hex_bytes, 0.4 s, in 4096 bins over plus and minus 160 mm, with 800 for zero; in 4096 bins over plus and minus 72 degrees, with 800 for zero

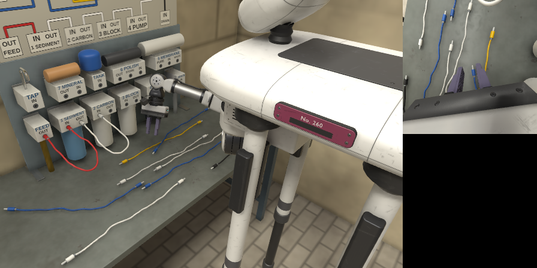R -195 733 1117, -12 90 -42, -96 0 29, 28. Base. Camera 855, 2 55 83, 100 -3 0

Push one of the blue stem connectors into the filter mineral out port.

5F2809A0080C8007E2BDF800800800
